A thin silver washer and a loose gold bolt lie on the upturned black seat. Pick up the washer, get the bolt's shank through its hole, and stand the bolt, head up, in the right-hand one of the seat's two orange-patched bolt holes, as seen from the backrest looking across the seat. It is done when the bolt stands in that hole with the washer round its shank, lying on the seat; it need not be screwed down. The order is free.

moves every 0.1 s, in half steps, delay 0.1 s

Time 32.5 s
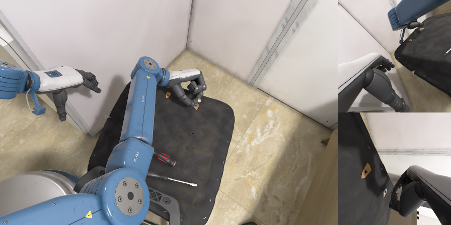C561 R536681362561564453562500579000t524555655i527574657m510564589r485561579l469559572e473613258 L419666349500600500438500421136t521516675i530351677m506351678r482350673l460353646e300607380

hold
R499498499
hold
R499500499
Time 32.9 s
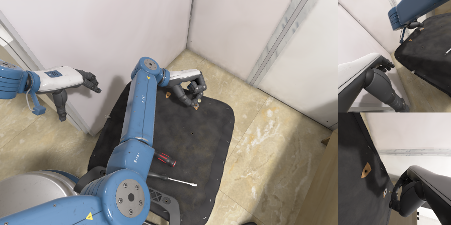C561 R536681361561564453561500579000t524555655i527574657m510564588r485561579l469559572e473613257 L419666349499600500438499421136t521516675i530351677m506351678r482350673l460353646e300607380

R497506494
R496510493
R497510494
R499508499
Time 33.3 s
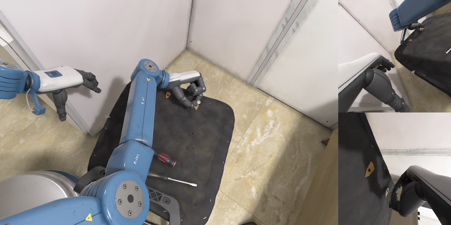C561 R535683361561564453561500579000t524555655i527574657m510564588r485561579l469559572e473613257 L419666349499600500438499421136t521516675i530351677m506351678r482350673l460353646e300607380

R499506499
R499504499
R499502499
R500500500
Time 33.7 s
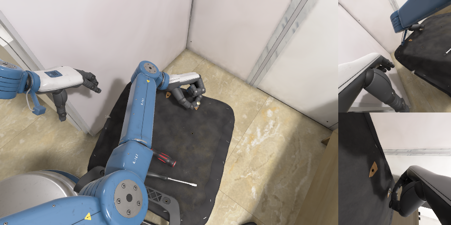C561 R535685361561564453561500579000t524555655i527574657m510564588r485561579l469559572e472614257 L419666349499600500438499421136t521516675i530351677m506351678r482350673l460353646e300607380

R501500499
R503500497
R503500497
R504498498
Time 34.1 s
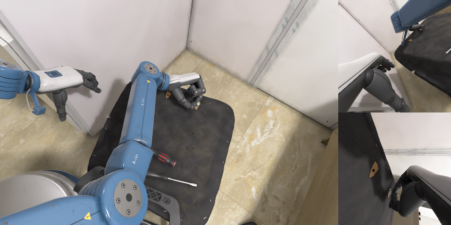C561 R536685361561564453561500579000t524555655i527574657m510564588r485561579l469559572e472614257 L419666349499600500438499421136t521516675i530351677m506351678r482350673l460353646e300608380

R504498498
hold
R500498500
R500498500
R498498496
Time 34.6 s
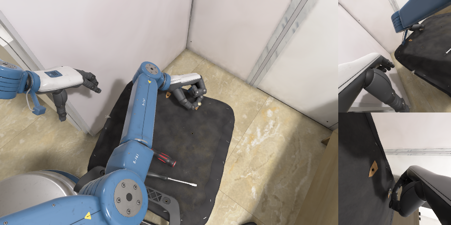C561 R537686361561564453561500579000t524555655i527574657m510564588r485561579l469559572e472614258 L419666349499600500438499421136t521516675i530351677m506351678r482350673l460353646e300607380

hold
R497498500
hold
R496498502
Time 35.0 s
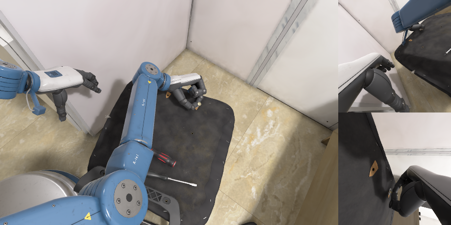C561 R536686361561564453561500579000t525555655i527574657m510564588r485561579l469559572e472614258 L419666349499600500438499421136t521516675i530351677m506351678r482350673l460353646e300607380

hold
R497498497
R497498497m500500501
hold
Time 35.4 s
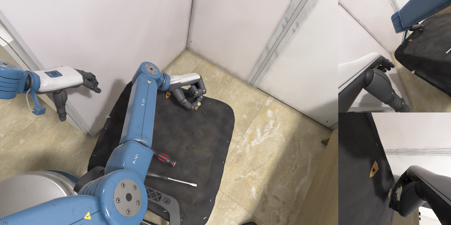C561 R536686360561564453561500579000t525555655i527574657m510564588r485561579l469559572e472614257 L419666349499600500438499421136t521516675i530351677m506351678r482350673l460353646e300607380

Rt500506497i501494496
R497498500497500497500t501507497
R496498502488500492500t501506497
R493498504483500489500
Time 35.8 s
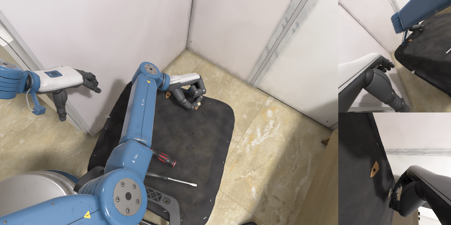C561 R536686361562561451561501579000t524555655i526574657m510564589r485561579l469559572e471613260 L419666349499600500438500421136t521516675i530351677m506351678r482350673l460353646e300608380

R493498504481500488500
R493500504486498489500i501494497
R494498503t500505498
R494498503499500499500t501505498
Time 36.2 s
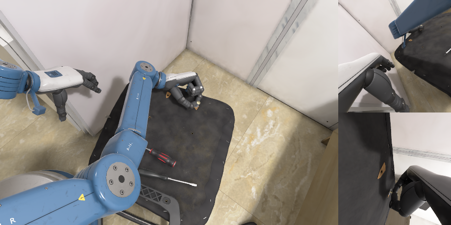C561 R536685361566551446561505579000t524555655i526574657m510564589r485561579l469559572e468613265 L419666349499600500438499421136t521516675i530351677m506351678r482350673l460353646e301608380

R496498502
R494498503t501504498i501495497
hold
R494498500
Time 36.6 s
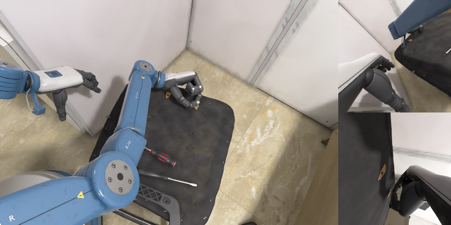C561 R535685362566551445561505579000t524555655i526574657m510564589r485561579l469559572e467612266 L419666349500600500438500421136t521516675i530351677m506351678r482350673l460353646e300607380

hold
R497498500
hold
hold
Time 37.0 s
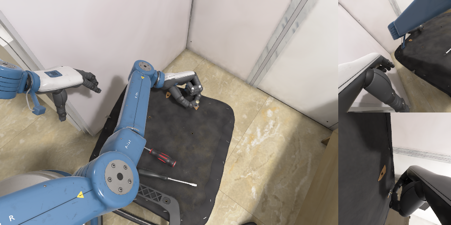C561 R535685362566551445561505579000t524555655i526574657m510564589r485561579l469559572e467613266 L419666349500600500438499421136t521516675i530351677m506351678r482350673l460353646e300608380

R499496499
R500496497503500497500
R501496496504500496500i501496498
R505496494506500497500t501502499i501497499m500499502r500499502l501499502
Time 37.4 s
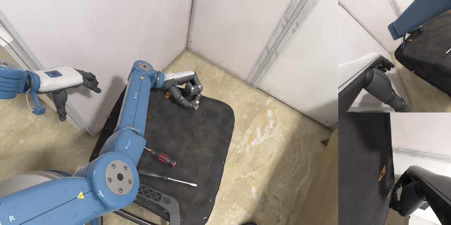C561 R535685362567551446561503579000t524555655i527574657m510564589r485561579l469559572e467613266 L419666349499600500438499421136t521516675i530351677m506351678r482350673l460353646e300608380

R505496494506500497500m499499504r500499503l501499503
R504498496m499499505r500499504l501498504
Rm500499505r500499503l501499503
R499500499
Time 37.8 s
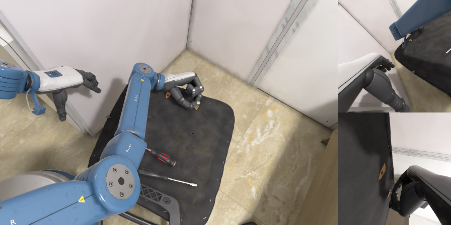C561 R536685361568552447561500579000t525555655i527574657m509563594r486559584l469557576e468613264 L419666349499600500438499421136t521516675i530351677m506351678r482350673l460353646e300608380

R499500499
R499500499m500500501r500500501l501500501
R499500499
Rt501503498i500497498
Rt501504498m500500499r500500499l500500499
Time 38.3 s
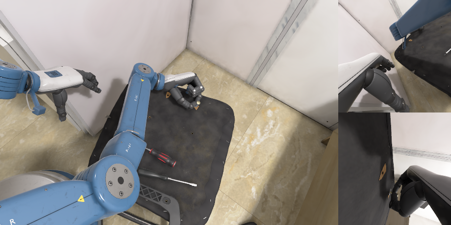C561 R536685361568552447561500579000t524555655i527574657m509562596r486559585l470557577e467613264 L419666349500600500438499421136t521516675i530351677m506351678r482350673l460353646e300608380

Ri500496498m500501497r500500498l500501498
Rt501503499i500497499r500501497
Ri501498499m500500499r500500499l501500500
R501498499m500499502r500500501
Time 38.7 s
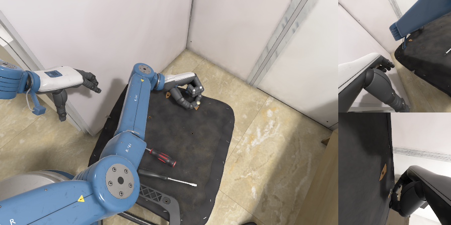C561 R536685361568552447561500579000t524555655i527574657m509563594r486560583l469558576e467613264 L419666349500600500438499421136t521516675i530351677m506351678r482350673l460353646e300608380

R503498497r500499502l501499502
R503500497
hold
hold
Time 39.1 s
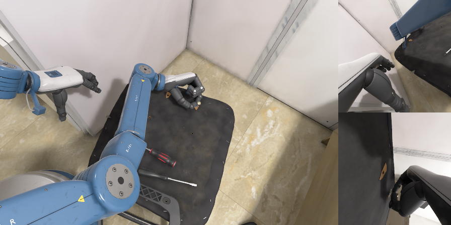C561 R536686361568552447561500579000t524555655i527574657m509562596r486559585l470557577e467613264 L419666349499600500438499421136t521516675i530351677m506351678r482350673l460353646e300608380

R499498499
R499500499
hold
hold
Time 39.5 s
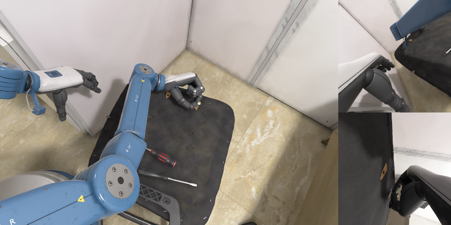C561 R536686361568552447561500579000t524555655i527574657m509562596r486559585l470557577e467613265 L419666349500600500438499421136t521516675i530351677m506351678r482350673l460353646e300608380

Rm500500501r500500501
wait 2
R497498500
hold
R496498502i500497498m500500499r500500499
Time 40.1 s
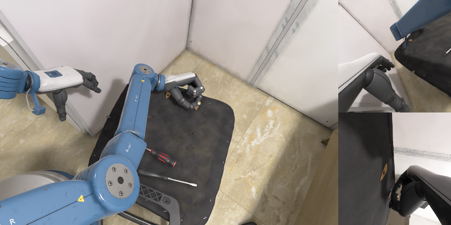C561 R536686361568552447561500579000t524555655i527574657m509562596r486559586l470557578e467613265 L419666349500600500438499421136t521516675i530351677m506351678r482350673l460353646e300608380

Rl500500499
R494496500
R494496500i500498499
R496498502m500500501l501500501
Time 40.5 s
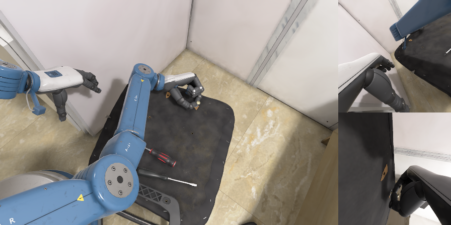C561 R535686362568552447561500579000t524555655i527574657m509562596r486559585l469557577e467614265 L419666349499600500438499421136t521516675i530351677m506351678r482350673l460353646e300608380

R496498502
hold
R497498500
hold
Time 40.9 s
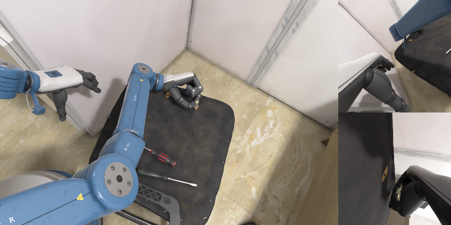C561 R535686362568552447561500579000t524554655i526575657m510562596r486559585l470557578e466614265 L419666349499600500438499421136t521516675i530351677m506351678r482350673l460353646e300608380

hold
Rt500501499i500499499
Rt501500500i500499500
Rt500499500i500501500
Rt500499500
R499496499t500498500i500502500
Rt500496500i499506500m500500503r500500503l500500502
Rt500493499i499509499m500499505
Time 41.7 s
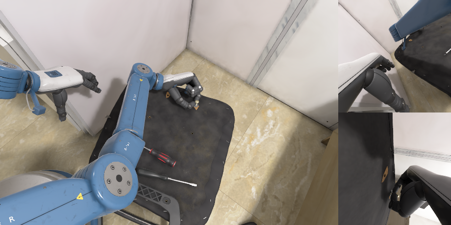C561 R534686362568552447561500579000t525552655i526577657m510562597r486559586l470557578e466614265 L419666349499600500438499421136t521516675i530351677m506351678r482350673l460353646e300608380

Rt500491499i499511499m500498505l500500504
Rt500492500i499509500m499499504r500500503
Rt500496500i499506500m499500503
Rt500499500r500500503l500500502
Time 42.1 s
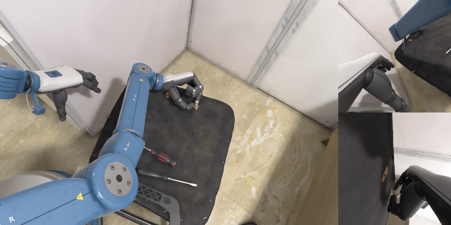C561 R535686362568552447561500579011t525543655i525589657m509561603r486559590l469557582e466614265 L419666349500600500438499421136t521516675i530351677m506351678r482350673l460353646e300608380

Rt500501500m500501502r499500503
Rm500501502r500499502
Rr500499502l501499501
R496494502
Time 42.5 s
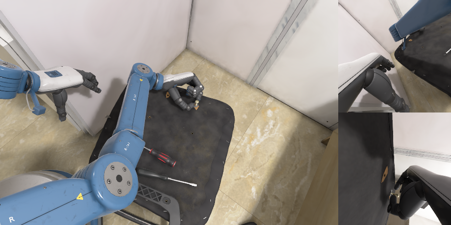C561 R535686362568552447561500579011t524544655i525590657m509562605r486558593l469556583e466614265 L419666349500600500438499421136t521516675i530351677m506351678r482350673l460353646e300608380

R490486505i500499500r500499501l501499501
R482474508
R476464508e503492508
R468452508503500503500e510492498
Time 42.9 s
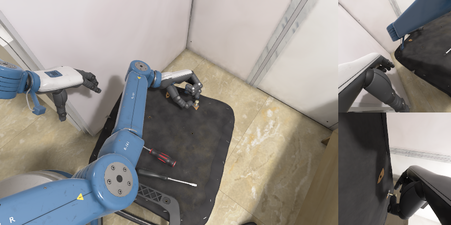C561 R531682364568552448561500579011t524544655i525590657m509562605r486557594l470555584e467613265 L419666349499600500438499421136t521516675i530351677m506351678r482350673l460353646e300607380

R462434505509500511500
R456420500513502518500
R456414494516502521500
R459422491513502521500
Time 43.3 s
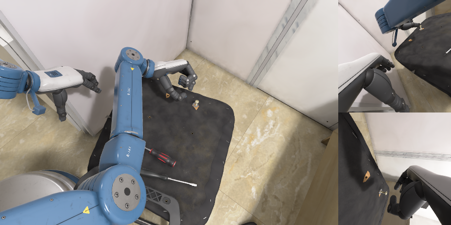C561 R522667365562564454560499580011t524544655i525590657m509562605r486557594l470555584e472613257 L419666349500600500438499421136t521516675i530351677m506351678r482350673l460353646e300607380

R469436490509504517500
R480458492505504510500e510494498
R491482495
hold
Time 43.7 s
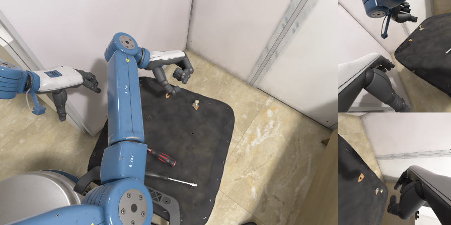C561 R517659363556571457561499579011t524544655i525590657m509562605r486557594l470555584e475613254 L419667349500600500438499421136t521516675i530351677m506351678r482350673l460353646e300608380

hold
hold
R499496499500500500500
hold
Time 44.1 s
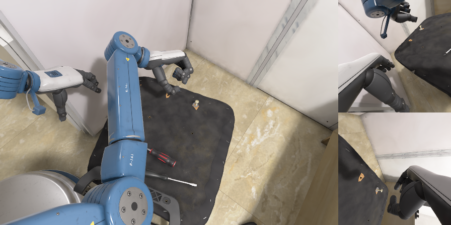C561 R517658363556570456561500579011t524544655i525590657m509562605r486557594l470555584e475613254 L419666349500600500438499421136t521516675i530351677m506351678r482350673l460353646e301608380

hold
hold
hold
hold
